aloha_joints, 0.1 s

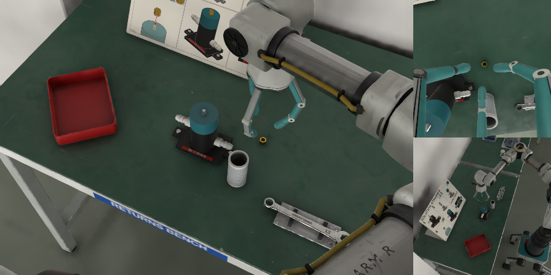R joints 102 35 -100 107 93 -83 -158, 589 -98 73, 0 0 -100, -65 -76 0, 46, tips 0 -30 199, 25 15 199, -25 14 200. Torso joints 288. Base. Camera 39 -253 845, 50 26 -83, 45 -89 0
[1.775, 0.615, -1.742, 1.871, 1.625, -1.444, -2.758, 0.26, 0.000, -0.030, 0.199, 0.025, 0.015, 0.199, -0.025, 0.014, 0.200, 0.288, 0.000, 0.000, 0.000]

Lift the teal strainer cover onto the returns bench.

[1.856, 0.579, -1.692, 1.892, 1.717, -1.508, -2.622, 0.39, 0.000, -0.041, 0.199, 0.035, 0.021, 0.199, -0.036, 0.021, 0.199, 0.288, 0.000, 0.000, 0.000]
